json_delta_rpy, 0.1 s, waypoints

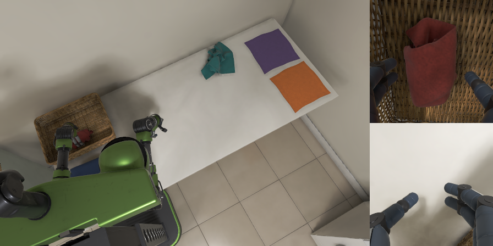R 388 -351 141, 0 0 -100, -57 82 0, 39, tips 0 -28 145, 12 27 147, -12 27 147. L 571 100 63, 0 0 -100, 100 5 0, 102, tips 0 60 145, 12 -59 147, -12 -58 147. Base. Camera -161 -341 1560, 34 -11 -93, -39 -92 -3

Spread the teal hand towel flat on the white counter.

{"right": {"position": {"x": 0.0, "y": -0.5, "z": -0.2}, "rotation": {"roll": 0.0, "pitch": 0.0, "yaw": 0.8}, "thumb": {"thumb_x": 0.0, "thumb_y": -0.1, "thumb_z": 0.0}, "index": {"index_x": 0.0, "index_y": 0.1, "index_z": 0.2}, "middle": {"middle_x": 0.0, "middle_y": 0.3, "middle_z": 0.1}}, "left": {"position": {"x": -1.3, "y": -0.6, "z": 33.3}, "rotation": {"roll": -0.4, "pitch": 0.8, "yaw": -0.1}, "grip": 0.80, "thumb": {"thumb_x": 0.0, "thumb_y": -0.4, "thumb_z": -0.1}, "index": {"index_x": 0.0, "index_y": 0.2, "index_z": -0.2}, "middle": {"middle_x": 0.0, "middle_y": -0.4, "middle_z": -0.1}}, "base": {"forward": 0.0, "left": 0.6, "turn_left": 0.0}}
